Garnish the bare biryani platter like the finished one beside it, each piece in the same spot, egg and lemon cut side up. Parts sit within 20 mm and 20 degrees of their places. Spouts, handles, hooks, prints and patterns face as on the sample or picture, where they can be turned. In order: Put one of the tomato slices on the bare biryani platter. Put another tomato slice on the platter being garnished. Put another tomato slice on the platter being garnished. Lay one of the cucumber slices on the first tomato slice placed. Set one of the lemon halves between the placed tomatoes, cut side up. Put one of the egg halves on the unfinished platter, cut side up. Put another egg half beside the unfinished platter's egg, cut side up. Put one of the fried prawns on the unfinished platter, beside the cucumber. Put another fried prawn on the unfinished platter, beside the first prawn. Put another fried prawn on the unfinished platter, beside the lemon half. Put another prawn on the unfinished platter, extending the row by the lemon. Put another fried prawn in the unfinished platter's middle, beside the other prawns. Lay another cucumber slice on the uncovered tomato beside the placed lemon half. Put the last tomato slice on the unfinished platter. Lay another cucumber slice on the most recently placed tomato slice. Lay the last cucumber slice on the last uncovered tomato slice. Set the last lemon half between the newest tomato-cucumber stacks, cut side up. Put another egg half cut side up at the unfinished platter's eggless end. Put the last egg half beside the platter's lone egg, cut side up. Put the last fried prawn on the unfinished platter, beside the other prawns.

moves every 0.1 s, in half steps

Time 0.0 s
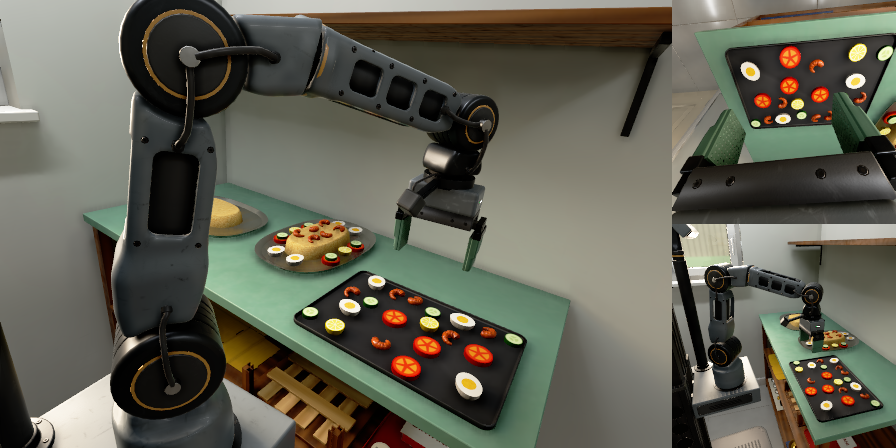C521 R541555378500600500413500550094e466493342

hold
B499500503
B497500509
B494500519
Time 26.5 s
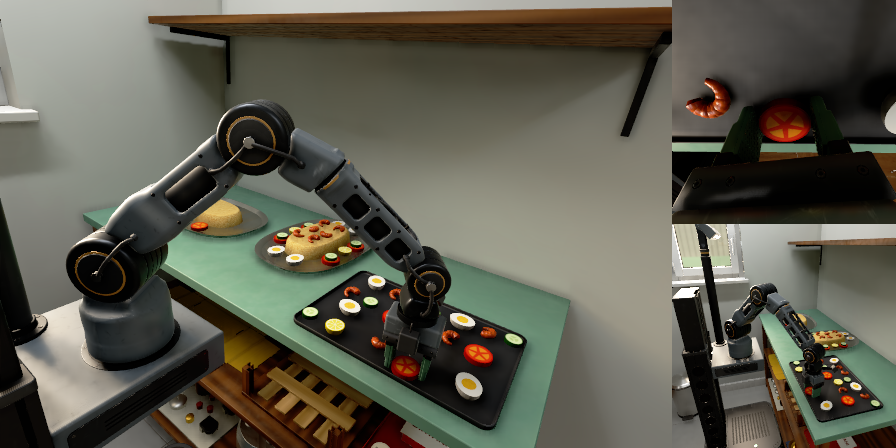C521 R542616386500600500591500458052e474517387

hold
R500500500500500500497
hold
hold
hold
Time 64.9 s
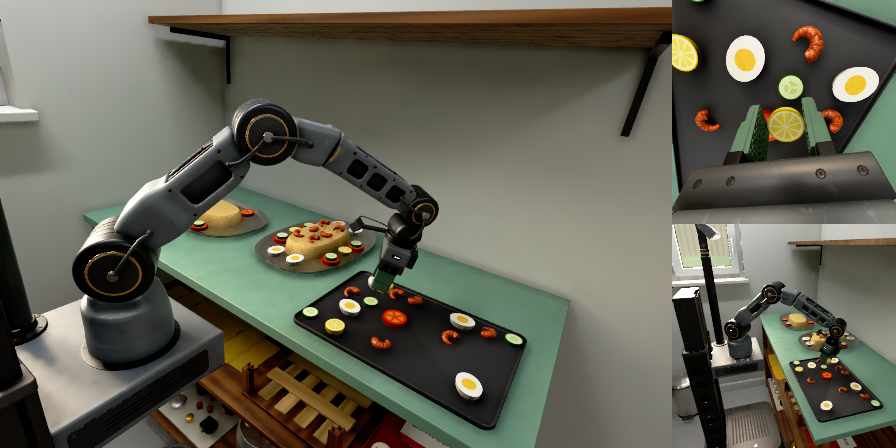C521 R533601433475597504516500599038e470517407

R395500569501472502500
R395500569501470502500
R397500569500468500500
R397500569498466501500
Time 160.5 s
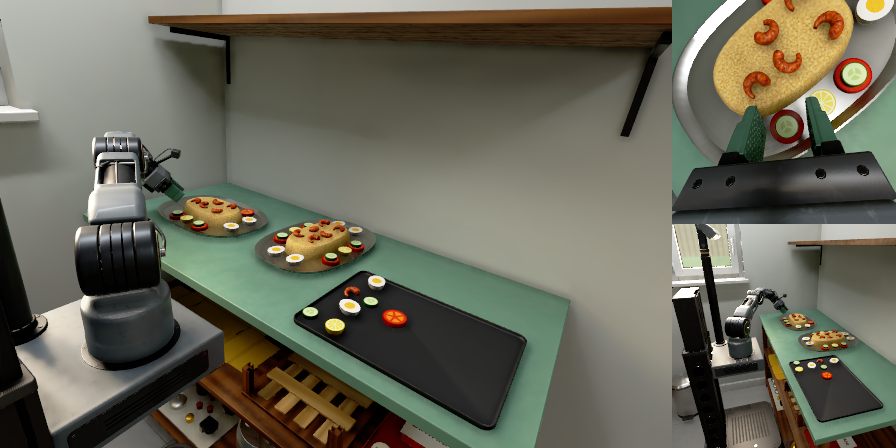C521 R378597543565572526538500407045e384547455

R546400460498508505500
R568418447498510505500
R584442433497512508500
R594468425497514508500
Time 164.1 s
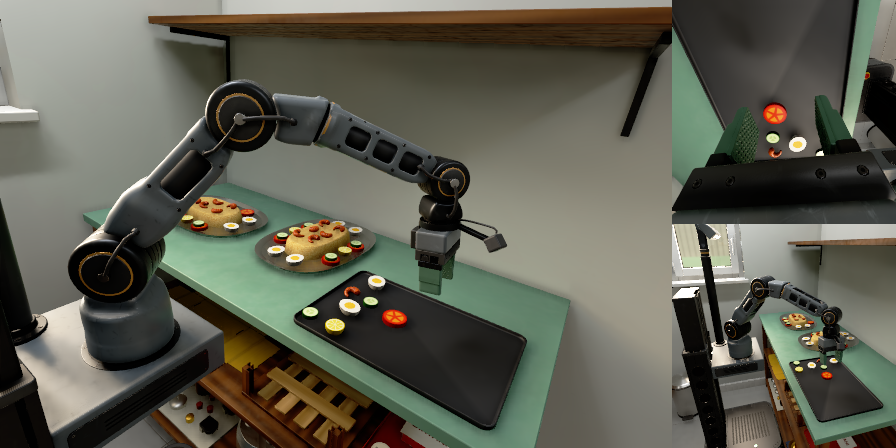C521 R556581400511599492446500416062e467511395

R585502435503508503500
R564502451
R544502466500504500500
R523500483
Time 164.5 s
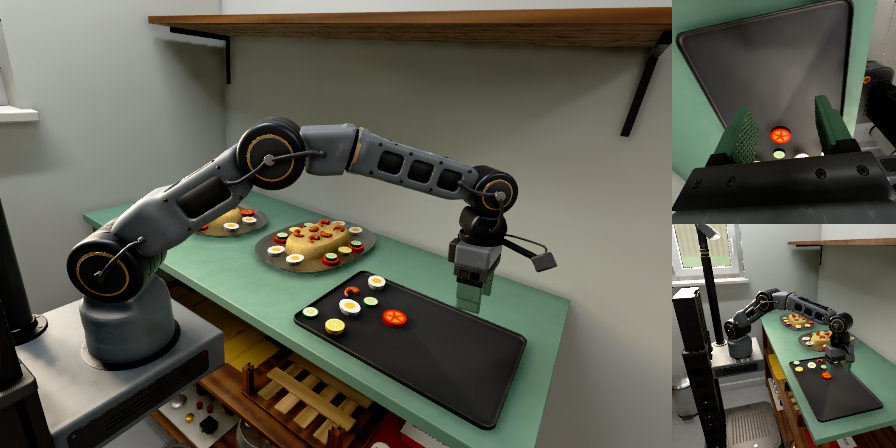C521 R568581391510599493442500418062e479523390

R509500496
hold
R500500500
hold
B494500500
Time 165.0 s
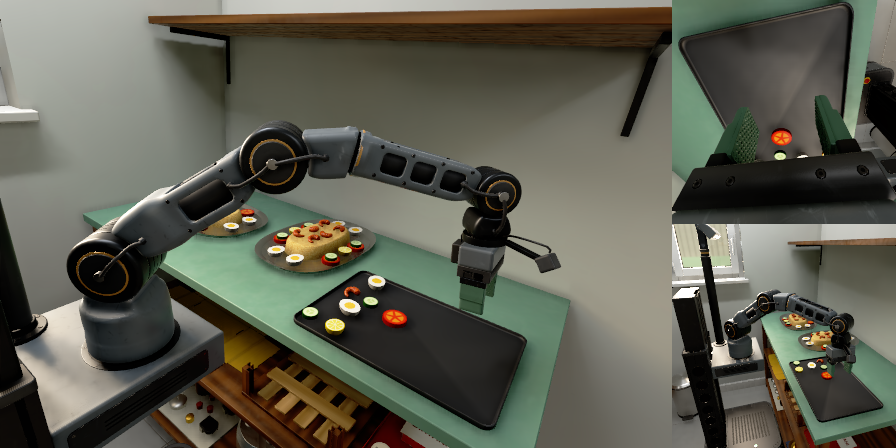C521 R569581391510599493442500418062e480524390

B482500500
B469500500
B458500500
B448500500
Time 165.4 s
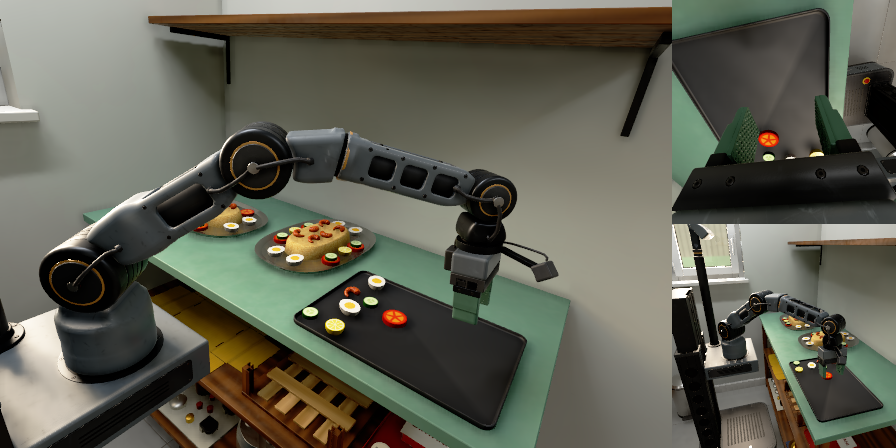C521 R563581382510599493442500418062e474524381

B440500500
B435500500
B433500500
B433500500
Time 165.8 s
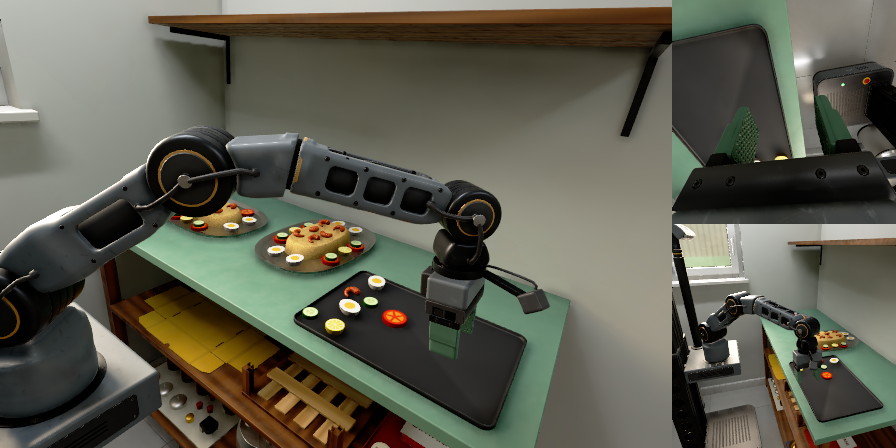C521 R548581360510599493442500418062e459524360

B436500500
B442500500
B450500500
B460500500
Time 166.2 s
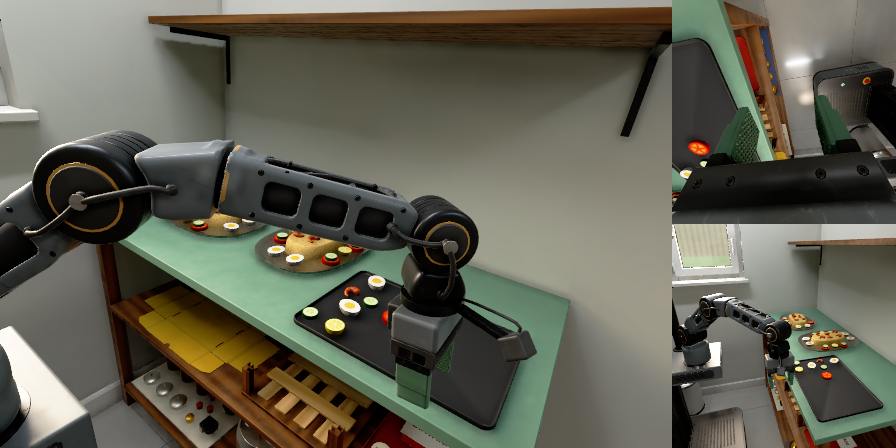C521 R535581342510599493442500418062e444524340

B472500500
B486500500
B496500503
B501500512
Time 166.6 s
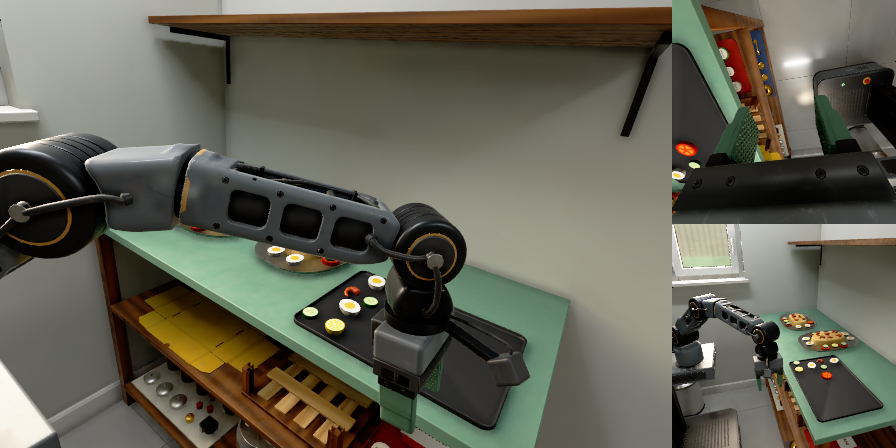C521 R529581334510599493442500418062e440524334

B500500526
R498498501 B500500540
R499500503 B500500552
R499500503500498500500 B500500561
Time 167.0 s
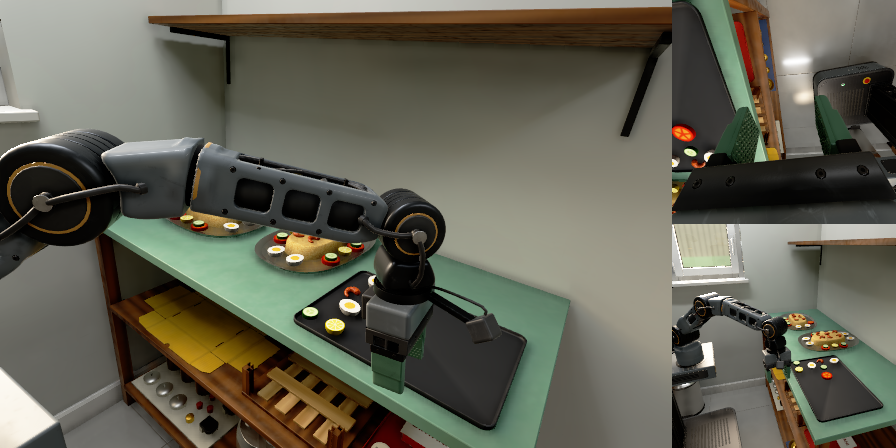C521 R527581350511599494451500413062e438524341

R499500503 B500500569
B500500576
B500500579
R501500502 B500500581
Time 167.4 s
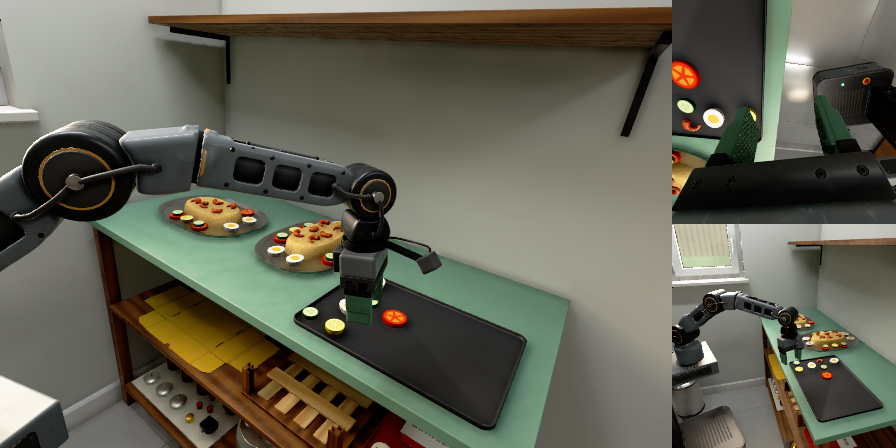C521 R517581383511599497471500404062e432524355

B500500580
B500500578
B500500573
B500500566
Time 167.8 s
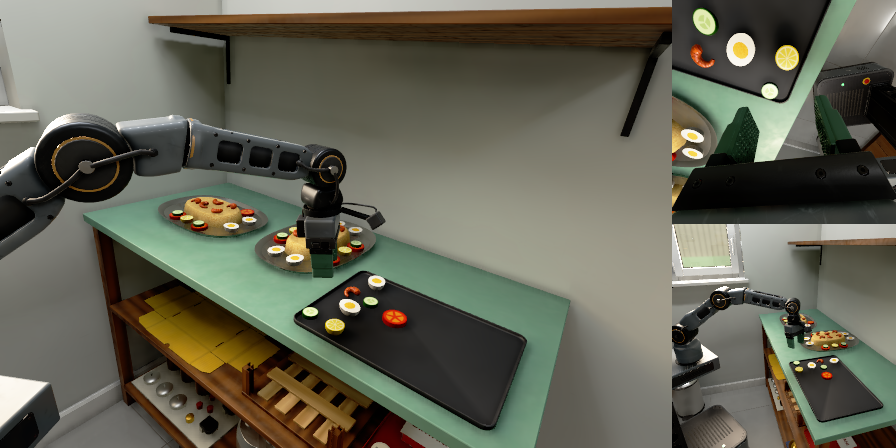C521 R499581415512599499493500400062e423524369

B500500557
B500500546
R501500497 B500500534
B500500520
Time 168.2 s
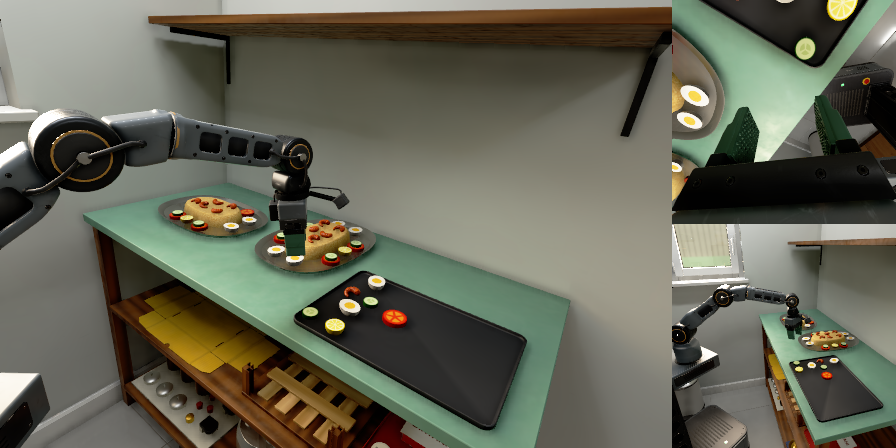C521 R484581432512599501507500400062e415524376

B501500508
R503500497 B509500501
R502500499 B522500499
B537500499
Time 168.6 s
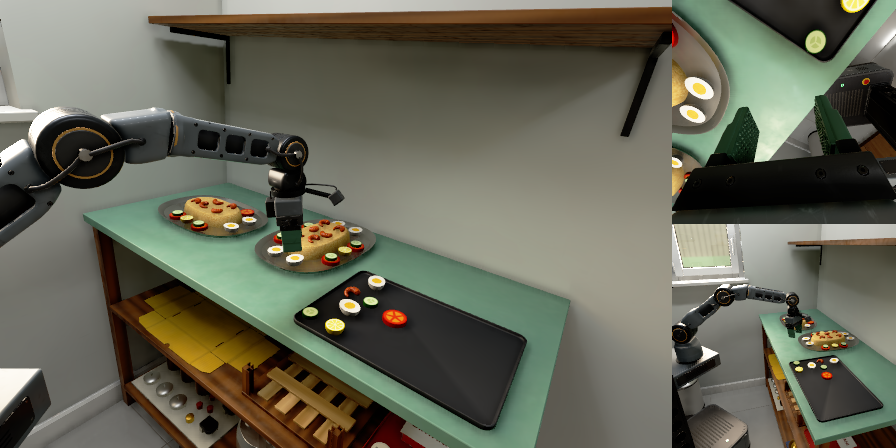C521 R483581436512599501509500400062e414524380

B548500499
R500500500500502500500 B557500499
R500500500 B562500500
B564500500
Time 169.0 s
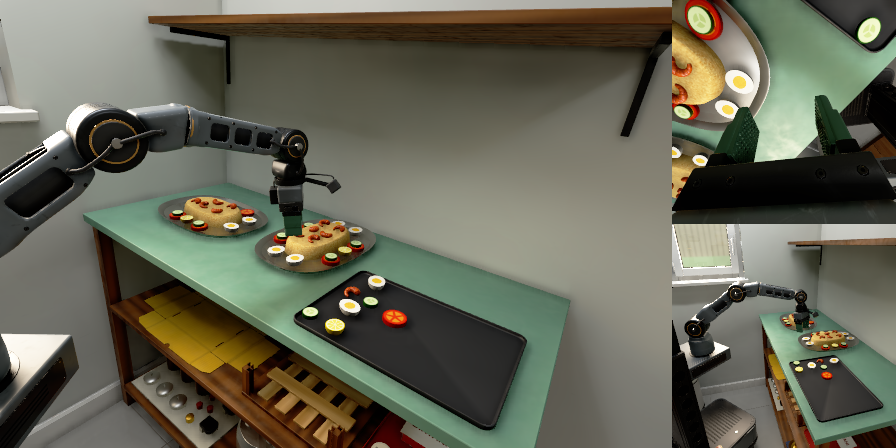C521 R481581455512599501508500400062e413524402

B561500500
B554500500
B543500500
B530500500
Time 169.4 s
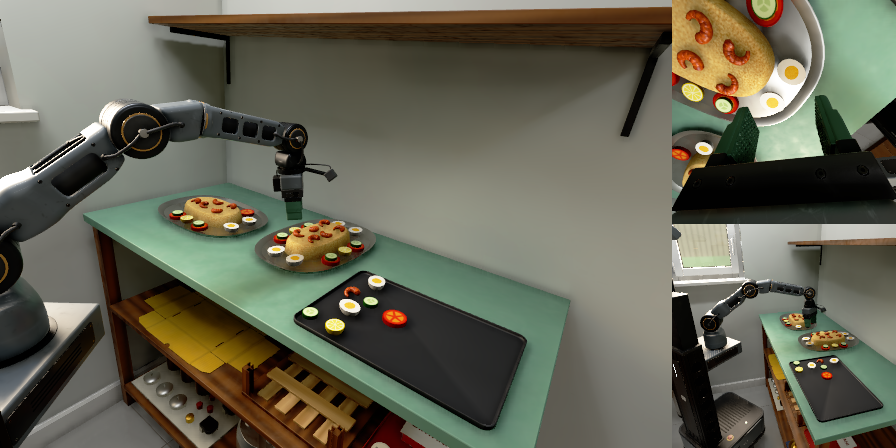C521 R479581482512599501508500400062e411524425

B516500500
B506500496
B504500486
B507500472
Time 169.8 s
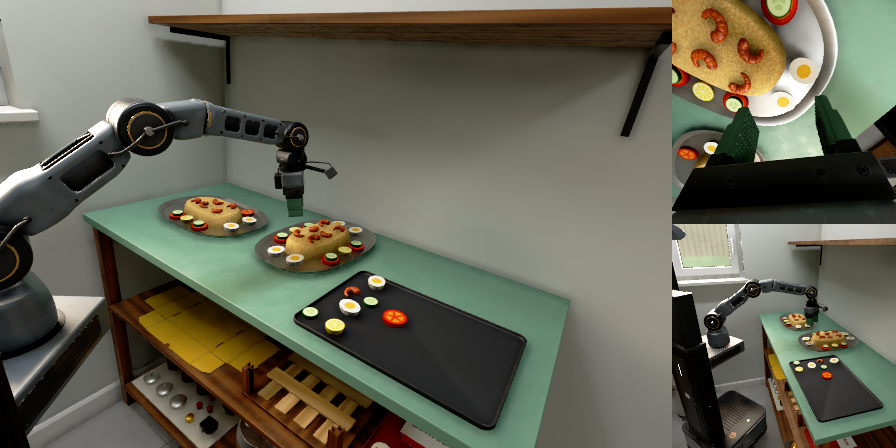C521 R479581485512599501507500400062e411524429

R503502501 B512499458
B516499447
R501500497 B520499438
B522499432
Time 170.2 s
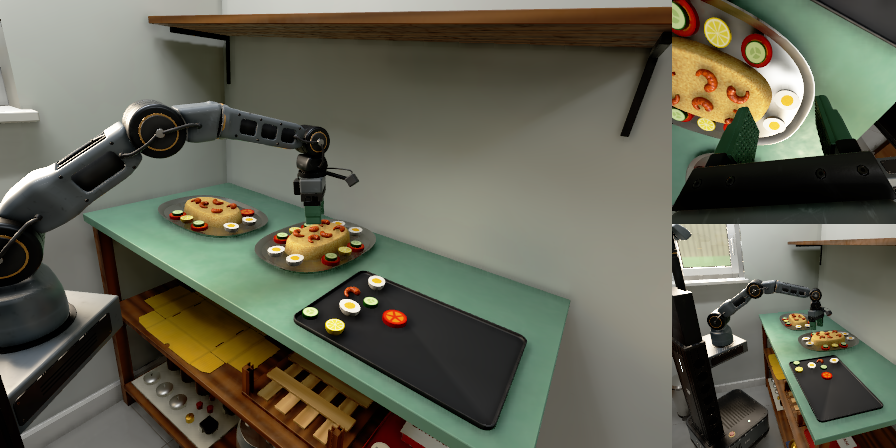C521 R493581475512599500495500400062e419524428

B524498425
R502500499 B525498421
B525498420
B525498422
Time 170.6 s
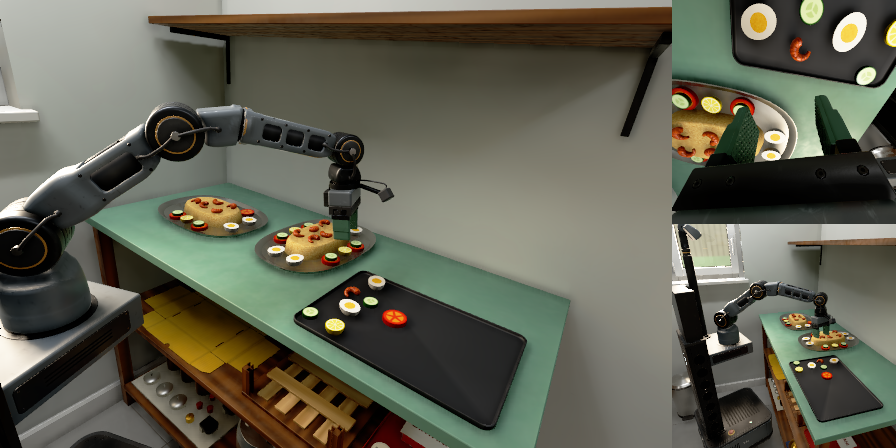C521 R515581452512599497471500404062e430524424

B524498423
B523498429
B520499437
B517499447
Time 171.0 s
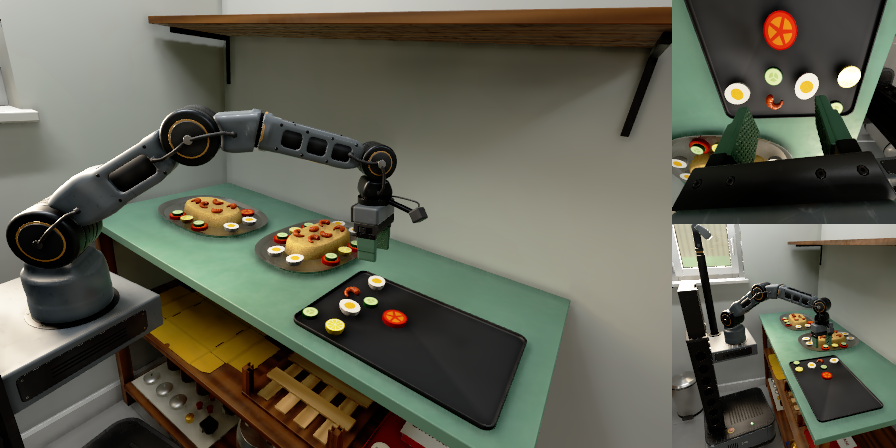C521 R527581431511599495453500412062e440524419

B514499457
B510499469
R499500503 B506500482
hold
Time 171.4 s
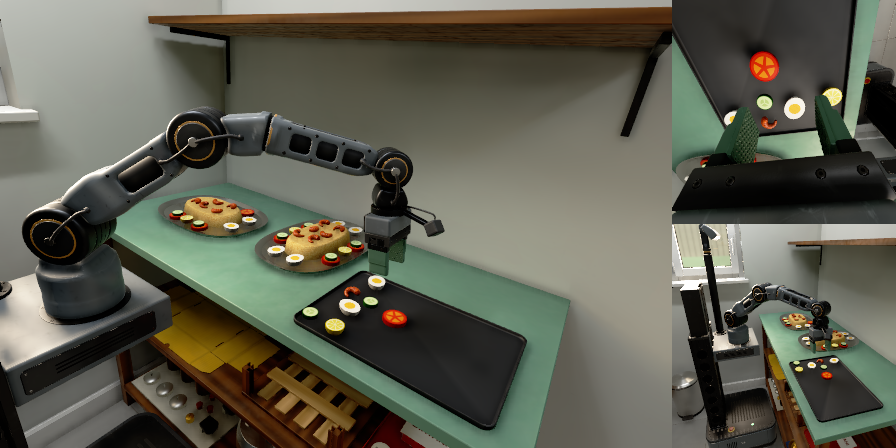C521 R533581417510599493443500418062e444524416

R499498503
hold
hold
hold
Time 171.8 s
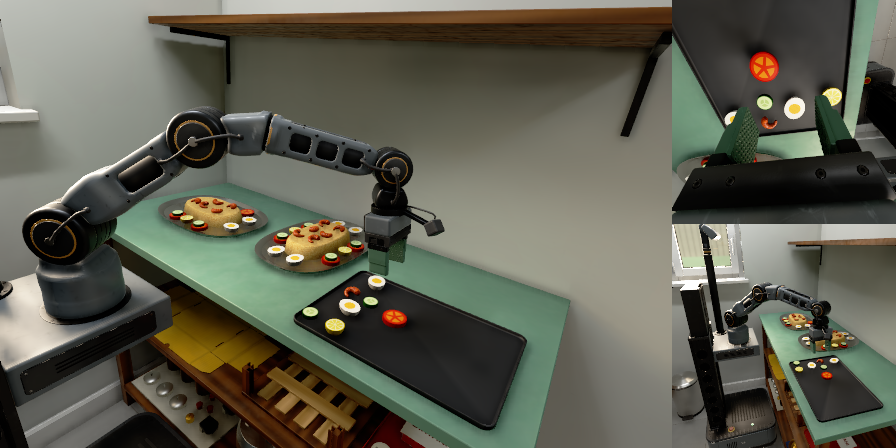C521 R533581417510599493443500418062e444524416

R508518503499496498500
R517538508495492493500
R530564513490482487500
R536582517489474481500
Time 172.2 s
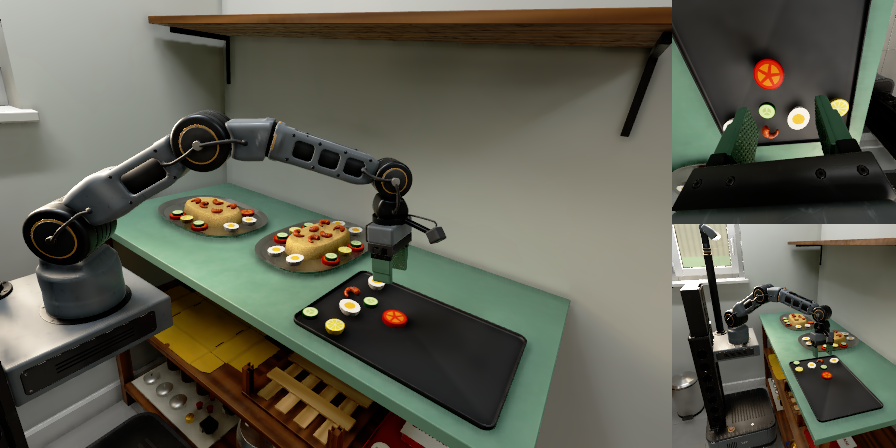C521 R536588418515598491448500414062e445526417

R536592517489472479500
R530588513490474478500
R522570510493480483500
R511548506496488491500
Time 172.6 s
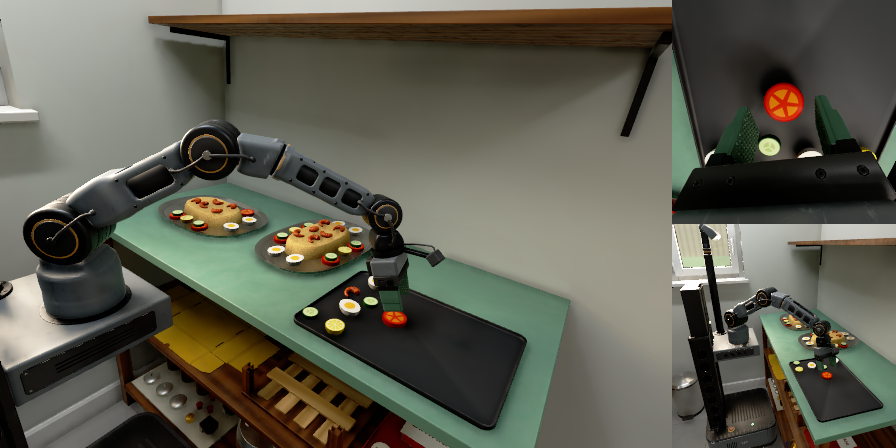C521 R542605421530595488464500407062e448530419

R505524502
hold
R500500500
hold
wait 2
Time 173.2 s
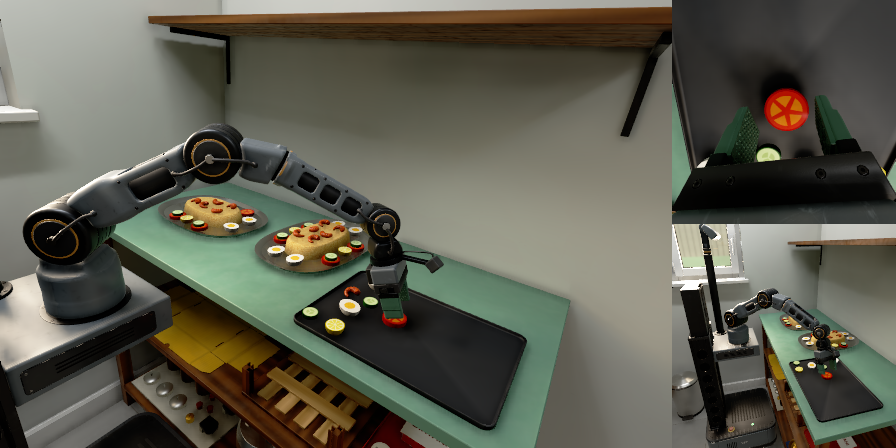C521 R543608422532594488466500406062e448531420

R506516498
R509530496501500497497
R511534495
R507522497500500500500
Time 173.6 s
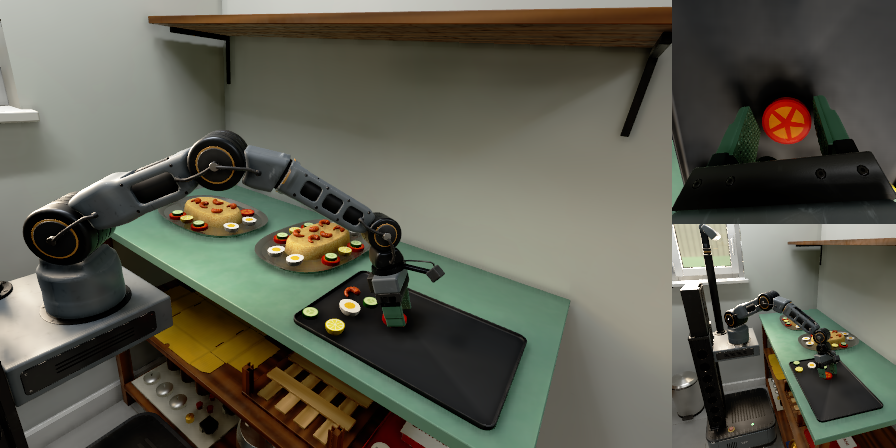C521 R545614421533594489466500406059e450534419

R504512498500500500497
hold
R500500500500500500497
R500498500
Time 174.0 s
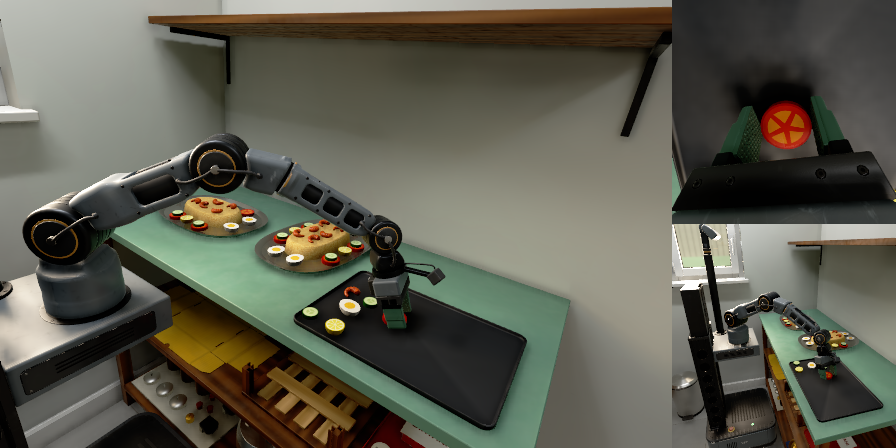C521 R545614421532594489466500406053e451536419

R500500500500500500497
hold
hold
hold
R500500500500500500497
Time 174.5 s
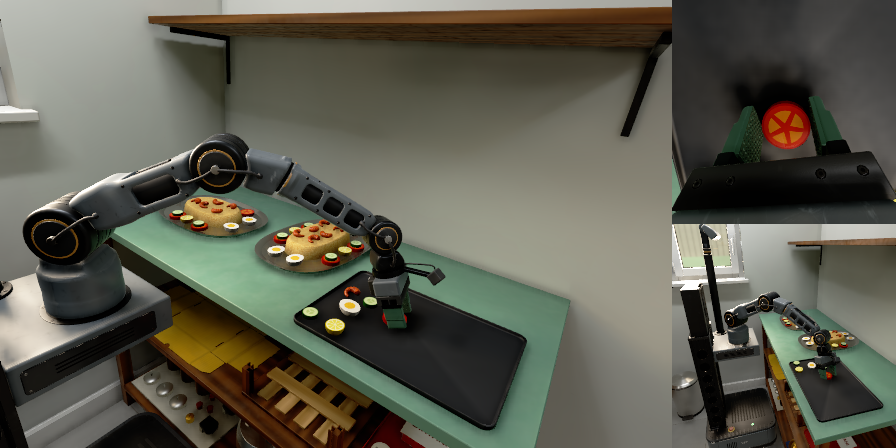C521 R545614421532594489466500406051e451536419

R500500500500500500496
hold
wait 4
R500498500500500500497
R500498500500500500496
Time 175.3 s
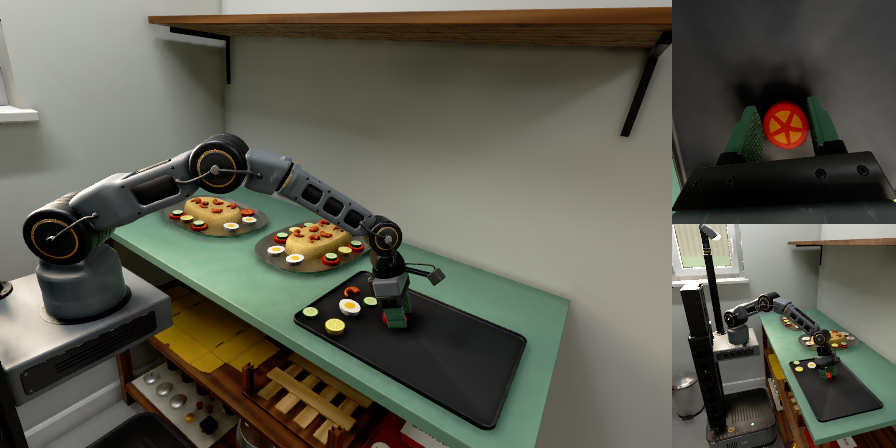C521 R545614421532594489466500406047e451536419

R500500500500500500509
hold
R500500500
R500498500500500500497
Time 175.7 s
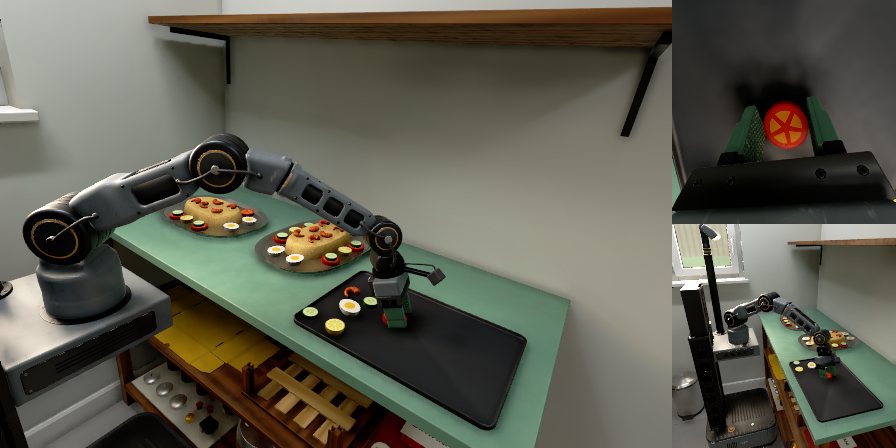C521 R545614421532594489466500406046e451536419

hold
hold
R500500500500500500509
hold
R500500500500500500497
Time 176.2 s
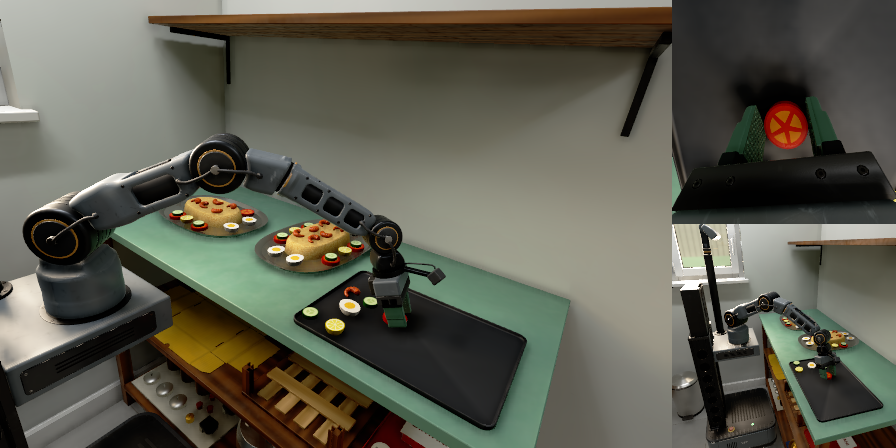C521 R545614421532594489466500406045e451536419

R498498501
R498482501
R497460503
R487436516500496500500
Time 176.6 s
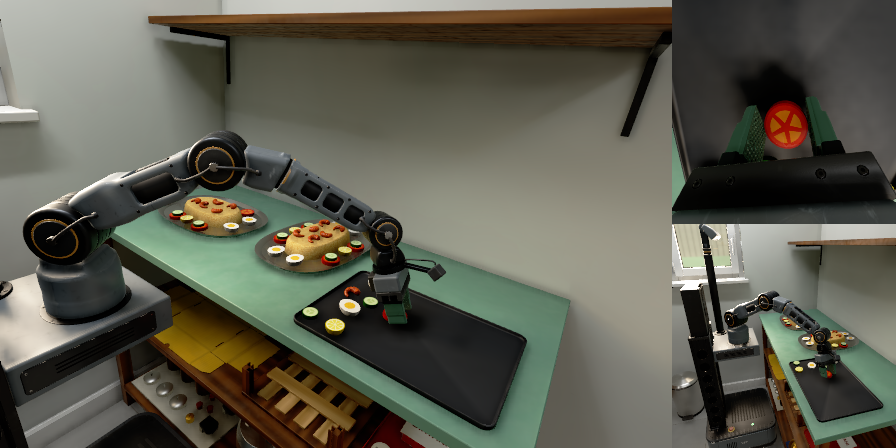C521 R545611421532594489466500406045e450534419

R473422533500490500500
R453428557500486500500
R436446578500486500500
R424468592500484500500
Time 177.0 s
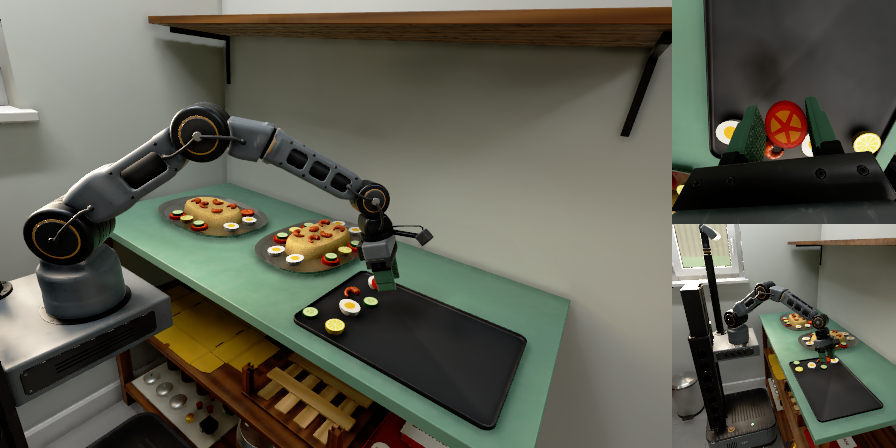C521 R536597432534594491474500403044e441521423

R419484596500482500500
R418496597499480503500
R420500598499478503500
R420500598501478502500
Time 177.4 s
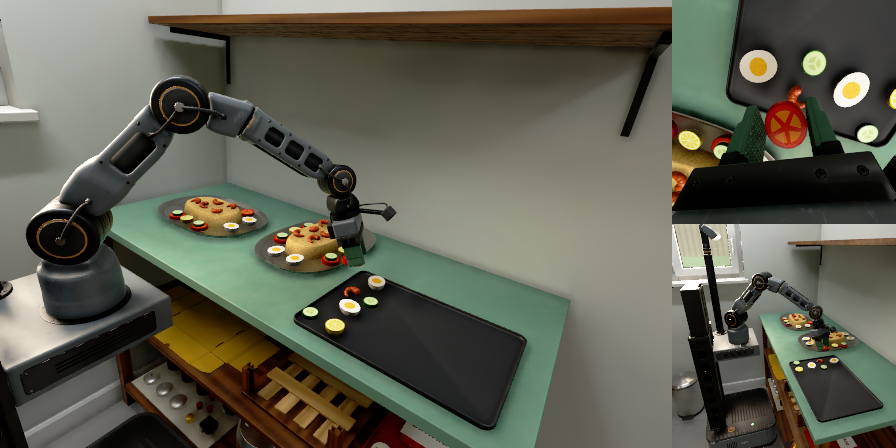C521 R519595452534594495488500401044e430512429

R418500598500476500500
R418500598500476500500
R418502598501476502500
R419500596501474502500
